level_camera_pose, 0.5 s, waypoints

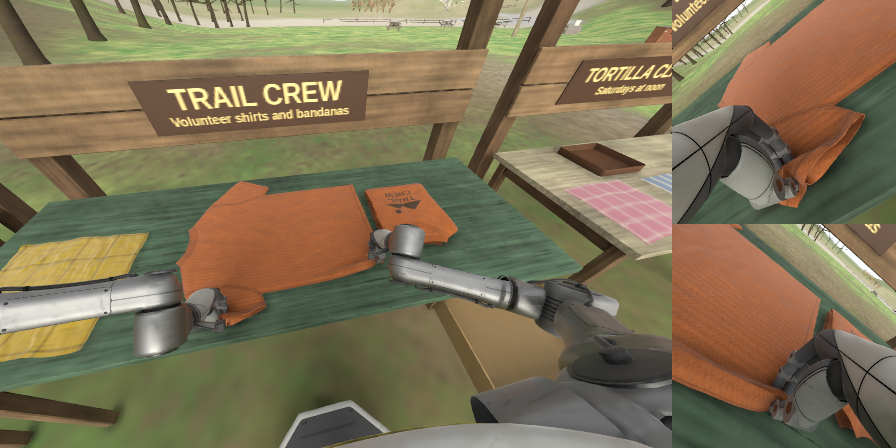R 137 630 467, 0 100 0, -20 0 98, 12, tips 16 36 134, 25 65 135, 7 65 135, -11 58 132. L -319 629 262, 0 100 0, 20 0 -98, 14, tips 16 -34 134, 25 -65 135, 6 -64 135, -11 -58 132. Base. Head -12 45. Camera 1446, 0 71 71, 100 0 0
R534657367500600500480500598012t500500500i500500500m500500500r500500500 L420657316500600500520500402014t500500500i500500500m500500500r500500500 B500500500 E500500

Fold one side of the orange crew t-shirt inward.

R534658367500600500480500598000t501510501i500491501m500491501r500494500 L420658316500600500520500402000t502491500i500508500m500508500r500506500
